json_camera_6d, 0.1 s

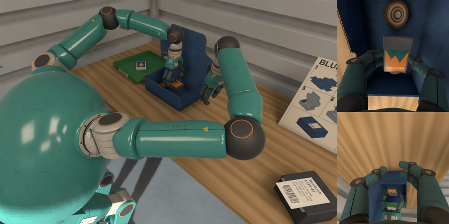R 163 -57 814, -5 57 82, -79 48 -38, 26, tips 0 -22 146, 12 21 147, -12 21 146. L 26 -142 1016, -1 76 66, 74 -44 51, 51, tips 0 42 145, 12 -26 146, -12 -26 146. Base. Camera 1424, 0 -76 -65
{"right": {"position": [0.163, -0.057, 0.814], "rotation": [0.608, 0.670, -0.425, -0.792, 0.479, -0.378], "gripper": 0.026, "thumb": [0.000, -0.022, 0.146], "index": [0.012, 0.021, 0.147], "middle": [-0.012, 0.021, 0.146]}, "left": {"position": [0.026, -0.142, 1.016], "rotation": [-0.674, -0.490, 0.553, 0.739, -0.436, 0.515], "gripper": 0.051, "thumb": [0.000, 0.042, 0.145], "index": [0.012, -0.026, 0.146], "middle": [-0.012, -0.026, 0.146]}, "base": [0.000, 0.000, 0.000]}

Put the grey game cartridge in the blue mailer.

{"right": {"position": [0.163, -0.057, 0.814], "rotation": [0.608, 0.671, -0.425, -0.792, 0.479, -0.378], "gripper": 0.025, "thumb": [0.000, -0.022, 0.146], "index": [0.012, 0.021, 0.147], "middle": [-0.012, 0.021, 0.146]}, "left": {"position": [0.025, -0.113, 1.041], "rotation": [-0.675, -0.487, 0.555, 0.738, -0.439, 0.513], "gripper": 0.036, "thumb": [0.000, 0.029, 0.144], "index": [0.012, -0.014, 0.143], "middle": [-0.012, -0.018, 0.144]}, "base": [0.000, 0.000, 0.000]}
